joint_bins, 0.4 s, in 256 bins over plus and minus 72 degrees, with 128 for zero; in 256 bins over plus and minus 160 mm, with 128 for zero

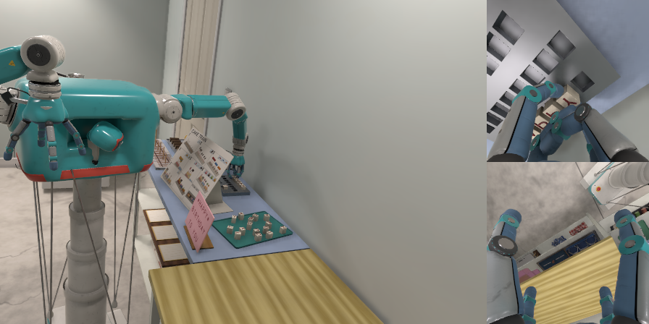R joints 91 52 -50 93 103 -116 -24, 442 -197 442, 0 0 -100, 0 100 0, 126, tips 0 -73 123, 72 0 123, 0 72 123, -72 0 123. L joints 0 96 -121 65 49 43 35, -123 765 33, 0 0 -100, -98 20 0, 0, tips 0 -24 79, 16 0 123, 0 5 96, -15 0 124. Torso joints 538. Base. Camera 1288 -327 759, -73 59 -34, 58 80 15

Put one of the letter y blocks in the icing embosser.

128 128 128 128 128 128 128 255 128 128 128 128 128 128 128 128 128 128 128 128 128 128 128 129 128 128 128 0 128 128 128 139 128 130 128 128 128 116 128 130 128 128 128 128
